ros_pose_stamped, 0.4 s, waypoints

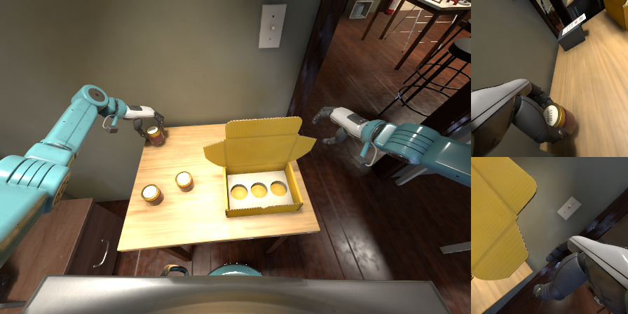R 536 -267 955, 41 20 -89, 80 39 46, 53, tips 15 13 124, 21 81 125, 4 81 126. L 623 329 854, 4 -1 -100, -67 74 -4, 48, tips 15 -14 124, 21 -76 126, 4 -76 126. Base. Camera 135 1 1370, 58 1 -81, 1 -100 0
right_pose: {position: {x: 0.5363, y: -0.2667, z: 0.9549}, orientation: {x: 0.516, y: 0.824, z: 0.198, w: 0.125}}
right_gripper: {position: 0.0535}
right_thumb: {thumb_x: 0.0150, thumb_y: 0.0128, thumb_z: 0.1240}
right_index: {index_x: 0.0210, index_y: 0.0814, index_z: 0.1250}
right_middle: {middle_x: 0.0042, middle_y: 0.0811, middle_z: 0.1257}
left_pose: {position: {x: 0.6227, y: 0.3294, z: 0.8543}, orientation: {x: -0.359, y: 0.933, z: -0.013, w: 0.016}}
left_gripper: {position: 0.0475}
left_thumb: {thumb_x: 0.0154, thumb_y: -0.0135, thumb_z: 0.1242}
left_index: {index_x: 0.0210, index_y: -0.0761, index_z: 0.1256}
left_middle: {middle_x: 0.0037, middle_y: -0.0760, middle_z: 0.1258}
base: {forward: 0.0000, left: 0.0000, turn_left: 0.000}

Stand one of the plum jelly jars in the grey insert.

right_pose: {position: {x: 0.5363, y: -0.2669, z: 0.9550}, orientation: {x: 0.516, y: 0.824, z: 0.198, w: 0.125}}
right_gripper: {position: 0.0538}
right_thumb: {thumb_x: 0.0151, thumb_y: 0.0125, thumb_z: 0.1240}
right_index: {index_x: 0.0210, index_y: 0.0816, index_z: 0.1251}
right_middle: {middle_x: 0.0042, middle_y: 0.0803, middle_z: 0.1249}
left_pose: {position: {x: 0.5849, y: 0.3057, z: 0.9451}, orientation: {x: -0.367, y: 0.930, z: -0.014, w: 0.016}}
left_gripper: {position: 0.0328}
left_thumb: {thumb_x: 0.0162, thumb_y: -0.0299, thumb_z: 0.1221}
left_index: {index_x: 0.0204, index_y: -0.0672, index_z: 0.1243}
left_middle: {middle_x: 0.0043, middle_y: -0.0688, middle_z: 0.1241}
